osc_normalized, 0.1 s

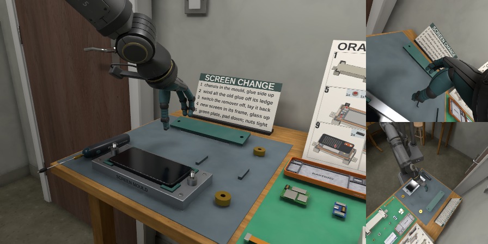R 540 3 91, 12 1 -99, 92 38 11, 67, tips 12 -1 104, 18 79 105, 3 79 105. Base. Camera 240 -468 286, 52 78 -34, 83 -55 2

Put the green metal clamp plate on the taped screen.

[0.123, 0.054, -0.010, 0.017, -0.023, 0.001, -0.68, 0.000, 0.000, 0.000, 0.000, 0.000, 0.000, 0.000, 0.000, 0.000, 0.000, 0.000, 0.000]
